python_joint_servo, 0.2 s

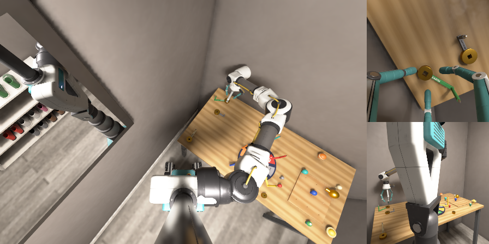R joints 88 40 -116 69 99 -64 -60, 668 -365 842, -1 0 -100, 4 100 0, 57, tips 0 -35 199, 30 18 199, -30 17 200. Torso joints 427. Base. Camera 41 -9 1927, 36 1 -93, 1 -100 0
arm.servo_j([1.535, 0.690, -2.018, 1.201, 1.723, -1.124, -1.044])
arm.gripper.move(0.057)
arm.move_thumb(0.000, -0.035, 0.199)
arm.move_index(0.030, 0.018, 0.199)
arm.move_middle(-0.030, 0.017, 0.200)
torso.move(0.427)
base.move(0.000, 0.000, 0.000)

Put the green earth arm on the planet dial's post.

arm.servo_j([1.486, 0.626, -2.003, 1.090, 1.736, -1.106, -1.055])
arm.move_middle(-0.031, 0.017, 0.200)
